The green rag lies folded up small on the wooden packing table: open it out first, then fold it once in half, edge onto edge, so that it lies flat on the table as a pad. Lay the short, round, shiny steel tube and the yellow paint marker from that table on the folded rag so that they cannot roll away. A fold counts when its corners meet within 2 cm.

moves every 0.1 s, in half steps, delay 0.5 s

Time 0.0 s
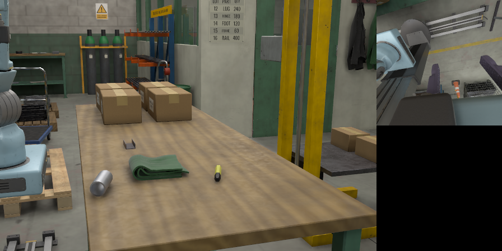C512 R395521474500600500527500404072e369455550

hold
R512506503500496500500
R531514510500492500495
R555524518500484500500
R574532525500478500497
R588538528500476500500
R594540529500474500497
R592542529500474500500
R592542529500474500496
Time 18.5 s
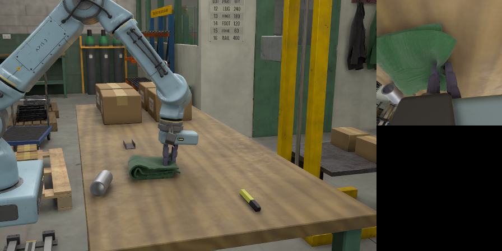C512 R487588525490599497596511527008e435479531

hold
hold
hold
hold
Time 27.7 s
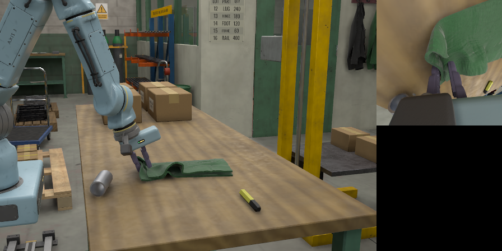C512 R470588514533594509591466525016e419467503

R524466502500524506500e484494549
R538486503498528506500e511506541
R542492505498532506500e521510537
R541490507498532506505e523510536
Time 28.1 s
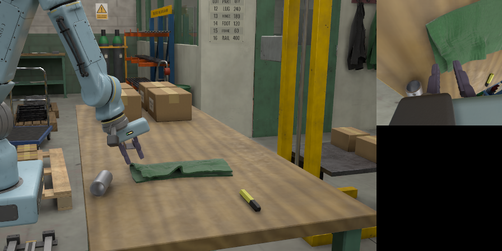C512 R463578512532594507592467521025e405460507

R557492506501544510500
R585496510503564514504
R603500515505574516500
R603500515507576514505
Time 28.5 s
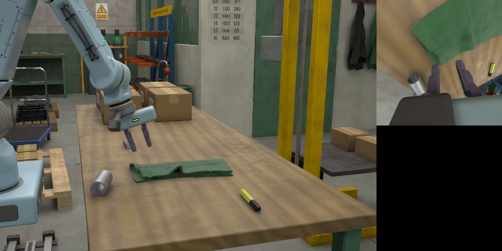C512 R470573513529596501596471501030e405460517

R603504513509580513500
R603512515511580513504
R603520515513578511500
R597526513513572507500
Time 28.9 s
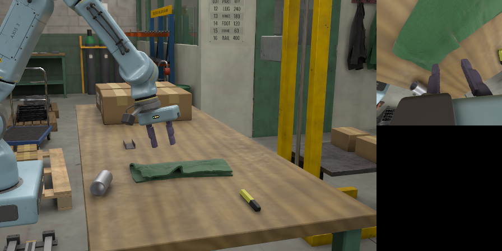C512 R487572515518598493590481461039e418467528

R585528510512562503500
R561524508510546501500e550562502
R536514503506528502500
R514508503502510500503
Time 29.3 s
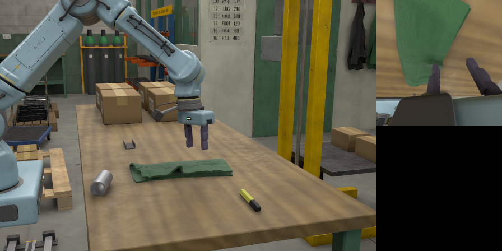C512 R506574518505600493559492420048e432479535

hold
hold
hold
hold
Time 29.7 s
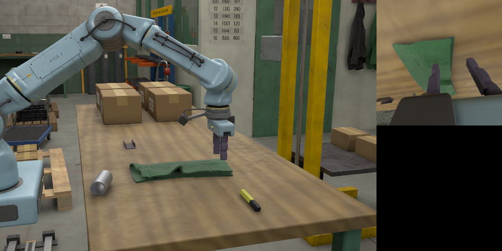C512 R523579520499600500520500402048e449498537

hold
hold
R509512507500504500500
R517528513500506500500
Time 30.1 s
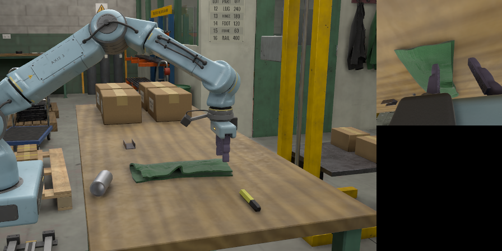C512 R523580520500600500519500402051e449498537

R517540513500506500500
R510542505
R506532504
R502522502
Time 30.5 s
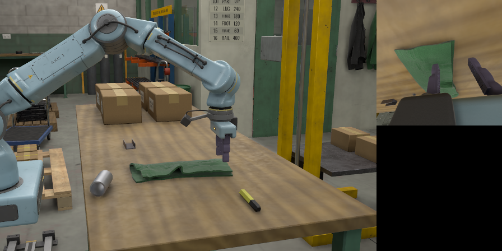C512 R523580520500600500519500402051e449498537

R500512500
R500510498500500500487
R500508500
R500508500
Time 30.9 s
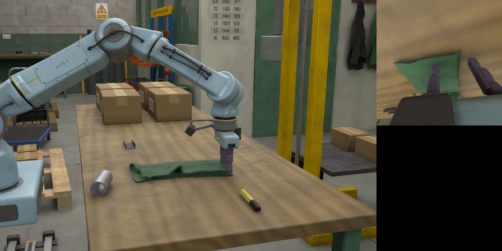C512 R526589522500600500516500401051e453505538

R500508500500500500485
hold
hold
hold
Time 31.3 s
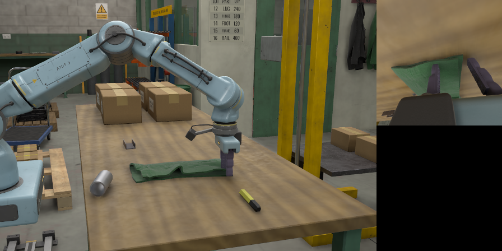C512 R526590522500600500516500401041e454505538

R500508500500500500487
hold
hold
hold
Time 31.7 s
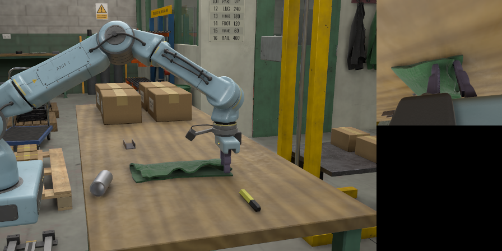C512 R526590522500600501516501401026e454505538

R500508500500502502487
hold
R500508500500500500500
R498508500
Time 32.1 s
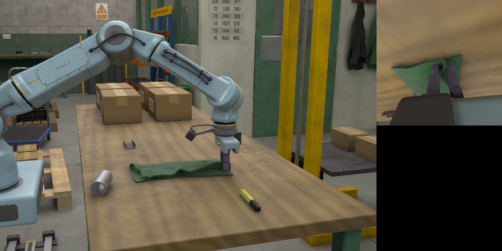C512 R526590522500600501516501401013e454505538

hold
hold
hold
hold
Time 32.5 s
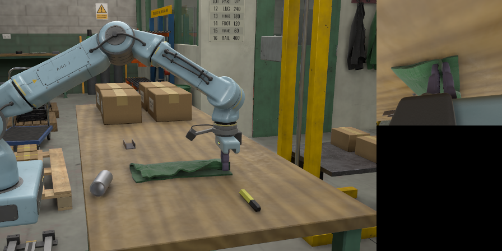C512 R526590522500600501515501401004e454505538

R498488506
R497466514498500502500
R495444536494498500500
R492432559492498499500
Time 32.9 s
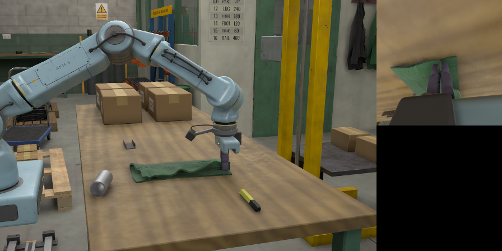C512 R526590522501600501515501401004e454505538

R488438579490498499500
R489454591490498499500
R487474601488496499500e471504568
R485490603488496497500e473516572
